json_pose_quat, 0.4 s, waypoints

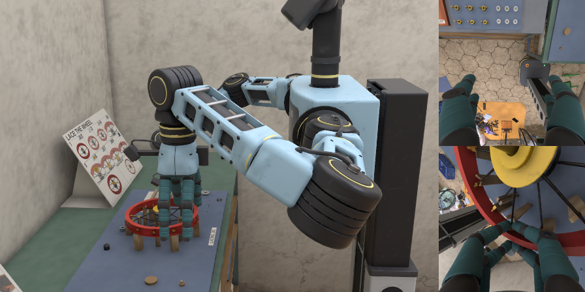R 400 -237 87, -46 29 -84, 56 -63 -53, 0, tips 19 -8 130, 19 7 130, -19 6 129, -19 -5 129. L 331 340 334, 0 0 -100, 0 -100 0, 112, tips 19 66 131, 19 -66 131, -19 -66 131, -19 66 131. Base. Camera 201 1058 683, 8 -95 -30, -100 -8 -2
{"right": {"position": [0.400, -0.237, 0.087], "rotation": [0.232, -0.888, -0.360, 0.166], "gripper": 0.000, "thumb": [0.019, -0.008, 0.130], "index": [0.019, 0.007, 0.130], "middle": [-0.019, 0.006, 0.129], "ring": [-0.019, -0.005, 0.129]}, "left": {"position": [0.331, 0.340, 0.334], "rotation": [0.000, -1.000, 0.000, 0.001], "gripper": 0.112, "thumb": [0.019, 0.066, 0.131], "index": [0.019, -0.066, 0.131], "middle": [-0.019, -0.066, 0.131], "ring": [-0.019, 0.066, 0.131]}, "base": [0.000, 0.000, 0.000]}

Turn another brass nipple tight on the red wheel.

{"right": {"position": [0.400, -0.237, 0.086], "rotation": [0.232, -0.888, -0.360, 0.167], "gripper": 0.005, "thumb": [0.019, -0.010, 0.130], "index": [0.019, 0.010, 0.130], "middle": [-0.019, 0.008, 0.129], "ring": [-0.019, -0.008, 0.129]}}
